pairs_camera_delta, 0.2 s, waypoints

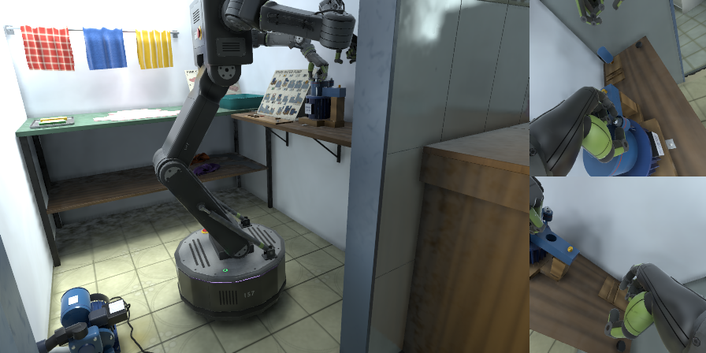R 322 -440 1257, 4 95 32, 87 -19 46, 23, tips 17 21 106, 17 73 107, 6 44 74, -10 40 66, -21 39 60. L 249 -445 1512, 3 95 32, -68 -21 70, 10, tips 17 -29 106, 18 -65 107, 6 -44 74, -10 -40 66, -22 -39 60. Base. Camera 1027, -3 -95 -32

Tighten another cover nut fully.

R: position x=+0 y=+0 z=+0 grip=+1 thumb thumb_x=+0 thumb_y=+0 thumb_z=+0 index index_x=+0 index_y=+1 index_z=+0 middle middle_x=+0 middle_y=+0 middle_z=+0 ring ring_x=+0 ring_y=+0 ring_z=+0 little little_x=+0 little_y=+0 little_z=+0 | L: position x=+0 y=-3 z=+0 rotation rx=-0.1 ry=-15.6 rz=-5.5 grip=+1 thumb thumb_x=+0 thumb_y=+0 thumb_z=+0 index index_x=+0 index_y=+0 index_z=+0 middle middle_x=+0 middle_y=+0 middle_z=+0 ring ring_x=+0 ring_y=+0 ring_z=+0 little little_x=+0 little_y=+0 little_z=+0 | base forward=+0 left=+0 turn_left=+0.0
